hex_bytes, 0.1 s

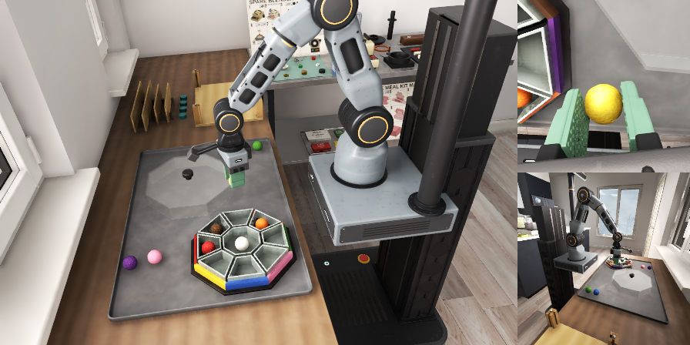R -97 648 856, 0 100 0, -40 0 92, 33. Base. Camera 753, -3 59 80, 100 5 0

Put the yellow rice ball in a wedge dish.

8AA6E97FD800800800AB3800800800
